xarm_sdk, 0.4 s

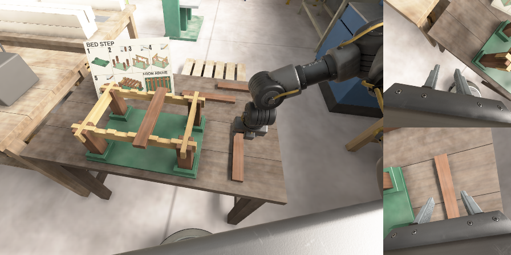R 485 -290 114, 29 -11 -95, -34 -94 0, 64. L 479 534 256, 34 3 -94, 9 -100 0, 36. Base. Head -10 53. Camera 124 -13 698, 59 -10 -80, -17 -98 0
right.set_servo_cartesian([485.5, -290.2, 113.5, 179.8, -18.0, -20.0])
right.set_gripper_position(497)
left.set_servo_cartesian([478.7, 534.2, 255.6, 179.8, -19.7, 5.0])
left.set_gripper_position(275)
base.move(0.0, 0.0, 0.0)
head.move(-10.0, 53.1)

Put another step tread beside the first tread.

right.set_servo_cartesian([478.6, -287.2, 42.3, 179.9, -18.1, -20.1])
left.set_servo_cartesian([478.3, 534.2, 255.8, 179.8, -19.7, 5.0])
base.move(0.1, 0.0, 0.0)
